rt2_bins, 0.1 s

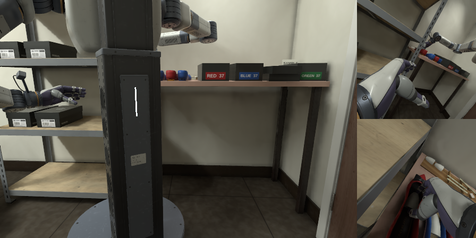R 524 -304 846, 1 16 -99, 85 -52 -7, 32, tips 15 14 125, 15 78 125, 6 45 62, -11 42 56, -22 41 51. L 237 123 764, -30 -93 -23, -87 36 -34, 96, tips 15 12 123, 21 -106 124, 4 -106 125, -13 -107 122, -28 -104 102. Base. Camera -727 171 854, 85 -47 -21, -49 -87 0

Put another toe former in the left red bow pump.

0 128 128 128 128 128 128 172 128 125 128 128 131 128 128 128 128 128 128 128 128 128 128 128 128 128 128 128 128 0 128 128 128 128 128 128 128 128 128 128 128 128 128 128 128 128 128 128
